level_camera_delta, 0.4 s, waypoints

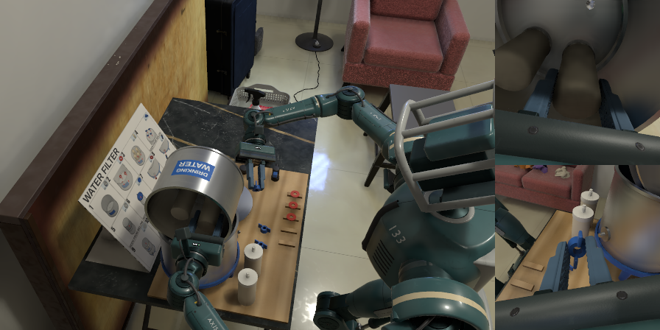R 54 901 875, 4 35 -94, -94 -30 -15, 20. L -65 825 688, 19 8 98, 98 -2 -19, 46. Base. Camera 1836, 2 69 73, 100 -3 0

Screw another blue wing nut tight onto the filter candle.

R460462480443524457480 L500499500501500500490 B500500500
